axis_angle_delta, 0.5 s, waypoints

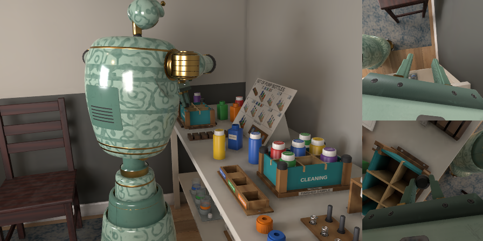R 494 28 939, 0 -29 -96, -100 0 0, 30. L 472 409 995, -13 27 -95, 91 42 0, 44. Base. Camera -923 -941 1325, 78 56 -27, 57 -82 -4

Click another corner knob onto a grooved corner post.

right position: -0.2 -0.4 -1.8; rotation: 0.34 0.86 0.37 0.3; gripper: 0.0
left position: 0.0 0.0 -0.1; rotation: 0.19 -0.98 -0.10 0.2
base: 0.0 0.0 0.0
